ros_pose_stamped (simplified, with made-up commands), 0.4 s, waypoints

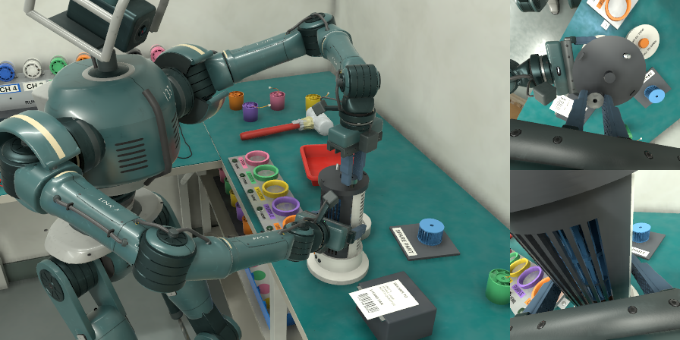R 440 235 124, 1 94 -35, 100 -1 0, 94. L 468 214 265, 0 1 -100, 30 95 0, 23. Base. Camera 851 -704 871, -48 71 -52, 83 55 -2
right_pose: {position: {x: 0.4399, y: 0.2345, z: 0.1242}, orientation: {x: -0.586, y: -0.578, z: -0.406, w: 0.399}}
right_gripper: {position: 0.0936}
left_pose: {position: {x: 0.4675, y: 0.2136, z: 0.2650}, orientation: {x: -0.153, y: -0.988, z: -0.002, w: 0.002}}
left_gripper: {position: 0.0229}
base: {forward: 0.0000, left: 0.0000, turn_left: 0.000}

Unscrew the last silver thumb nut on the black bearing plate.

right_pose: {position: {x: 0.4400, y: 0.2345, z: 0.1241}, orientation: {x: -0.585, y: -0.578, z: -0.406, w: 0.398}}
right_gripper: {position: 0.0902}
left_pose: {position: {x: 0.4675, y: 0.2138, z: 0.2650}, orientation: {x: 0.221, y: -0.975, z: 0.000, w: -0.002}}
left_gripper: {position: 0.0155}
base: {forward: -0.0001, left: 0.0000, turn_left: 0.000}
